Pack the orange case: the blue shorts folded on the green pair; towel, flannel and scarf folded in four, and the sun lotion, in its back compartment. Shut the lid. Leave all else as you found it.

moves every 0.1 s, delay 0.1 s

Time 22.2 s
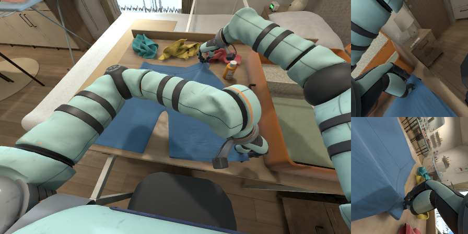C560 R531585378511595529407500536000t512545599i517546604m503543602e581545293 L543583270500600500401500516000t512460601i518450605m502450604e459555311 E509549

R500476498501500499500t506524483i499477487m501493497 L498474501499500497500t506471480e495491502
R499477498502500499500t506521485i499482490 L496474502499500496500e493495502
R498478498502500499500t501487507i500508504m501503503 L494474502500500496500
R498478498502500499500t501489507i500505504m501499502 L493475502500500496500
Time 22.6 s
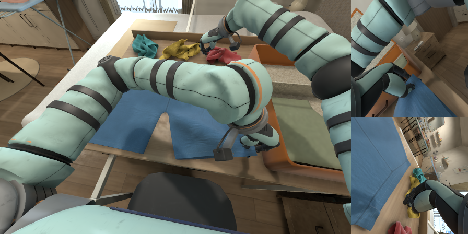C560 R531576378512594531407500536000t511548598i517542603m503544603e581540293 L542572271505600499401505516000t512460601i518450605m502451604e457550312 E509549

R499477498502500500500t501489506i500502503m501498502 L492475503499500495500
R499478497502500499500t501491504i500496500m501498501 L491476503499500496500
R499482497502500499500t502501500i499492497m501497499 L492480502499500497500
R499490498t501496501i500496498m500500499 L496490501500500498500
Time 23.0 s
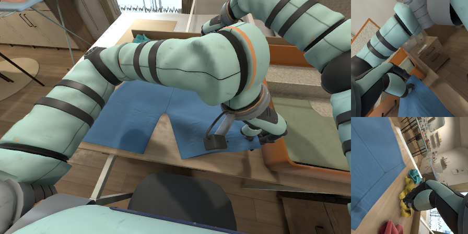C560 R531568377513593533407500536000t512544602i518546606m503542605e581537293 L539563273510599498402511516000t512460601i518450605m502451604e453547313 E509549

Rt500496501i500497499
Rt500495501i500498500 L500499499
hold
Rt499495501
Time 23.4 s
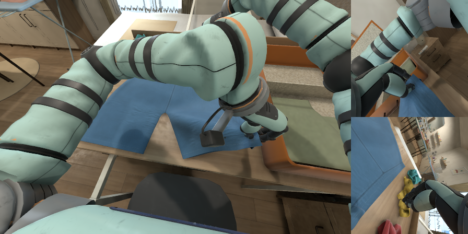C560 R531567377513593534407500536000t512544601i519545606m503542604e581536293 L539562273512599498402512516000t512460601i518450605m502451604e452546313 E509549

hold
Rt499495501i500498500
Ri500499500
Rm500500501
R500499498t499495501i501501500m500501501
R500500497t498492502i500502501m500503501
